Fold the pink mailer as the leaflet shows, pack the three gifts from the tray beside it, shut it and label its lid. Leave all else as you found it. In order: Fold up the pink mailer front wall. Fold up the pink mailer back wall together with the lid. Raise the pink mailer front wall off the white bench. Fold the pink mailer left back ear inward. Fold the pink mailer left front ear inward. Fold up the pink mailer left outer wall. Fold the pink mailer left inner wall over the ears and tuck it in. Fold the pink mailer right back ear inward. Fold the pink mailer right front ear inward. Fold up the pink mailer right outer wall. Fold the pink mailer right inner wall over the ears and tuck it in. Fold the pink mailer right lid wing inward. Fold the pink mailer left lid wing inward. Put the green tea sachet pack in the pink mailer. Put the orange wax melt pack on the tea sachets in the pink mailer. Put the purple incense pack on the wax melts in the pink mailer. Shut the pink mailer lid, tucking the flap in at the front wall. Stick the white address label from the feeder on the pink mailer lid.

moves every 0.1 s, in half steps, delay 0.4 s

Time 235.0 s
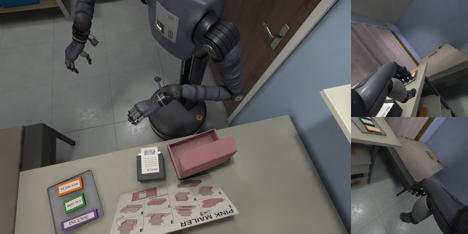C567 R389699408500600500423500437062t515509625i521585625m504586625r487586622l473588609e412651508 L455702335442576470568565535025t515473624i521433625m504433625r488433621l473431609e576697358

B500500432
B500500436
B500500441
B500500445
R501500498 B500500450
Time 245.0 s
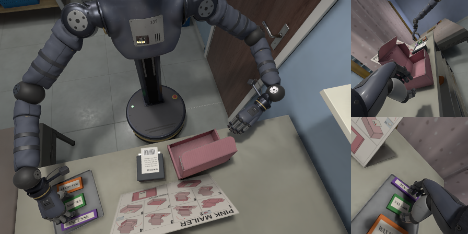C567 R399715240500600500542500409062t515509625i521585625m504586625r487586622l473588609e369659337 L575702322470593477573538556025t515473624i521433625m504433625r488433621l473431609e602665422

R496546500
R497542501
R500532500
R500522500
R500516500
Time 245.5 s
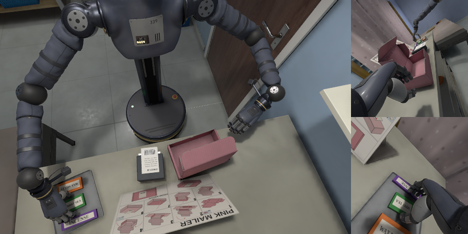C567 R398721239500600500542500409063t515508625i521586626m504586625r487587622l473588609e371662337 L575702322470593477573537557025t515473624i521433625m504433625r488433621l473431609e602665422

hold
hold
R500502500m500502501
Rt500505500i500495500m500495501r500495500l500496500
Rm500495500
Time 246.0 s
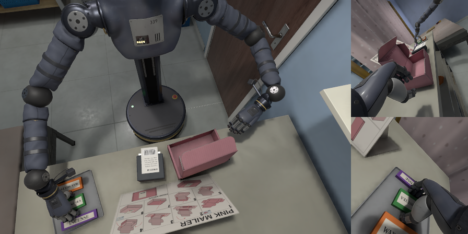C567 R398728239500600500542500409063t515508625i521586626m504585625r487587622l473588609e373664337 L575702322470593477573537557025t515473624i521433625m504433625r488433621l473431609e602665422

Ri500495500m500495500r500495500l500496500
Rt500504500i500495500m500495500r500495500l500496500
Rt500504500i500495500m500495500r500495500
Rt500499500i500495500m500499500r500495500l500496500
Rt500503500i500499500r500495500l500495500
Rt500509499i500498499m500499499r500499500
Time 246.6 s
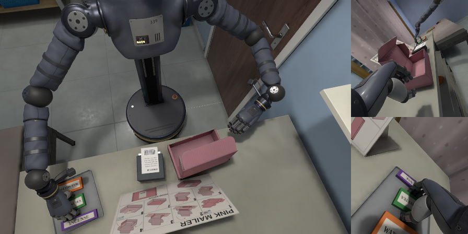C567 R398728239500600500542500409053t515512625i521581626m504580625r487581622l473583609e373664337 L575702322470593478573537557025t515473624i521433625m504433625r488433621l473431609e602665422

Rt500515498i500496499m500497499r500499500
Rt500513498
Rt500512499i500493500m500496500l499498500
hold
Rt499512499m500495499
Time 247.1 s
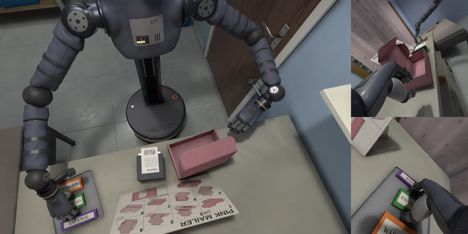C567 R398728239500600500542500409050t516513624i521578625m504578625r487577622l473576609e373664337 L575702322470593478573537557025t515473624i521433625m504433625r488433621l473431609e602665422

Rm500496499
R500494500
R500484500
R500470500
R499456502
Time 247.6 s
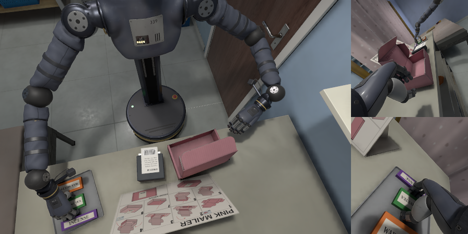C567 R398728239500600500542500409049t515513624i521578626m504578625r487577622l472575609e373664337 L575702322470593478573537557025t515473624i521433625m504433625r488433621l473431609e602665422

R499452502
R500462500
R500480500
R500492500
hold
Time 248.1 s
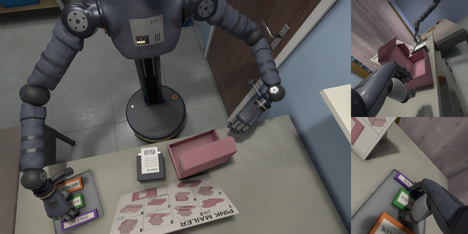C567 R398721239500600500542500409049t515513624i521578626m504578625r487577622l472574609e370661338 L575702322470593478573537557025t515473624i521433625m504433625r488433621l473431609e602665422

hold
hold
R517484511
R537466524
R561446539e471478515
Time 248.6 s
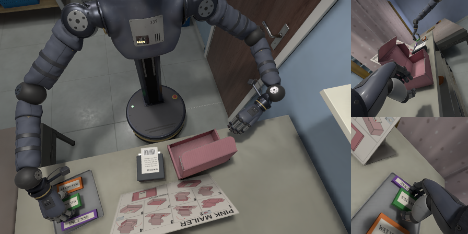C567 R398717239500600500542500409049t515513624i521578626m504578625r487577622l472574609e370660337 L575702322470593478573537557025t515473624i521433625m504433625r488433621l473431609e602665422

R577436550
R591438558
R598454563
R601472565501502498500
R604486567501504498500
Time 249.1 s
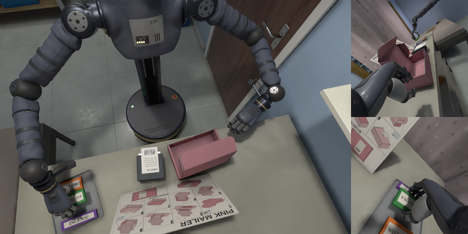C567 R412705249500600500542500409049t515513624i521578626m504578625r487577622l472574609e365657340 L575702322470593478573537557025t515473624i521433625m504433625r488433621l473431609e602665422

R606494568
R607496567500504500500
R605498565
R605498565501504498500
R606498568
